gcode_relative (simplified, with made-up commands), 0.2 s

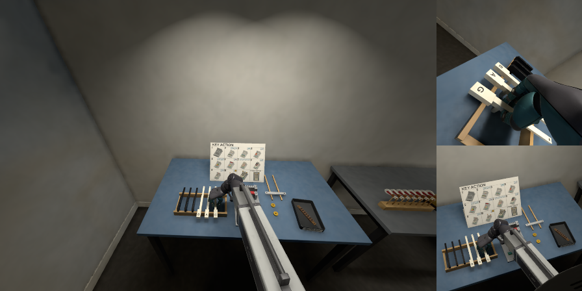R 597 206 56, -1 0 -100, 1 100 0, 10, tips 15 35 123, 24 60 122, 6 61 123, -9 32 79, -18 32 70. Base. Camera 43 174 872, 83 2 -56, 3 -100 0

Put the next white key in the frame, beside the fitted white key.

G91 G1 X0.0 Y0.0 Z0.0 A0.0 B0.0 C0.0 S9.4
M100 (thumb) 0.4 0.8 -0.8
M100 (index) -0.4 -0.9 -0.5
M100 (middle) 0.0 -1.5 0.0
